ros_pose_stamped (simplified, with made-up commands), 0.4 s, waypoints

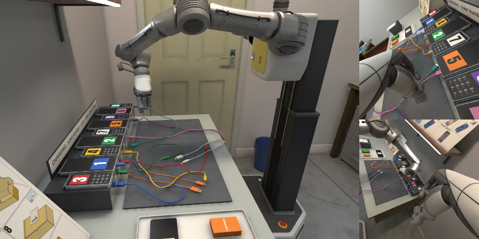R 478 -168 519, -13 12 -98, 72 69 0, 12, tips 16 31 122, 18 71 124, 7 47 80, -11 44 71. L 668 225 122, 4 -4 -100, 26 -97 5, 3, tips 17 -37 122, 19 -66 124, 7 -47 80, -11 -44 71. Base. Camera 516 1117 487, -1 -91 -41, -100 1 0
right_pose: {position: {x: 0.4776, y: -0.1683, z: 0.5193}, orientation: {x: -0.390, y: -0.917, z: -0.033, w: 0.083}}
right_gripper: {position: 0.0124}
right_thumb: {thumb_x: 0.0164, thumb_y: 0.0308, thumb_z: 0.1222}
right_index: {index_x: 0.0179, index_y: 0.0714, index_z: 0.1239}
right_middle: {middle_x: 0.0071, middle_y: 0.0473, middle_z: 0.0800}
right_ring: {ring_x: -0.0107, ring_y: 0.0437, ring_z: 0.0708}
left_pose: {position: {x: 0.6676, y: 0.2247, z: 0.1222}, orientation: {x: 0.991, y: 0.130, z: 0.017, w: 0.023}}
left_gripper: {position: 0.0032}
left_thumb: {thumb_x: 0.0174, thumb_y: -0.0366, thumb_z: 0.1221}
left_index: {index_x: 0.0186, index_y: -0.0655, index_z: 0.1238}
left_middle: {middle_x: 0.0067, middle_y: -0.0466, middle_z: 0.0801}
left_ring: {ring_x: -0.0106, ring_y: -0.0436, ring_z: 0.0714}
base: {forward: 0.0000, left: 0.0000, turn_left: 0.000}

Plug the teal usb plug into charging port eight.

right_pose: {position: {x: 0.4777, y: -0.1694, z: 0.5191}, orientation: {x: -0.390, y: -0.917, z: -0.032, w: 0.083}}
right_gripper: {position: 0.0119}
right_thumb: {thumb_x: 0.0165, thumb_y: 0.0301, thumb_z: 0.1222}
right_index: {index_x: 0.0179, index_y: 0.0713, index_z: 0.1238}
right_middle: {middle_x: 0.0071, middle_y: 0.0470, middle_z: 0.0796}
right_ring: {ring_x: -0.0108, ring_y: 0.0439, ring_z: 0.0706}
left_pose: {position: {x: 0.6626, y: 0.3014, z: 0.0645}, orientation: {x: 0.986, y: 0.162, z: 0.008, w: 0.039}}
left_gripper: {position: 0.0042}
left_thumb: {thumb_x: 0.0171, thumb_y: -0.0358, thumb_z: 0.1223}
left_index: {index_x: 0.0183, index_y: -0.0655, index_z: 0.1239}
left_middle: {middle_x: 0.0066, middle_y: -0.0469, middle_z: 0.0810}
left_ring: {ring_x: -0.0106, ring_y: -0.0436, ring_z: 0.0719}
base: {forward: 0.0002, left: 0.0000, turn_left: 0.000}
